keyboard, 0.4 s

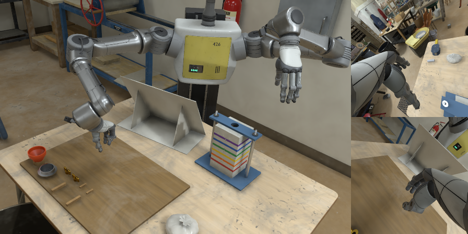R -246 816 1083, 1 100 1, 39 -1 92, 35, tips 14 25 134, 26 77 135, 7 76 135, -11 43 71. L 381 489 999, 0 100 0, -2 0 100, 104, tips 9 10 133, 25 -112 135, 6 -113 135, -11 -113 131. Base. Camera 953, 3 52 85, 100 -6 0

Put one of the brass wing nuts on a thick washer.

R> a98 f37 s25 e10 L> a1
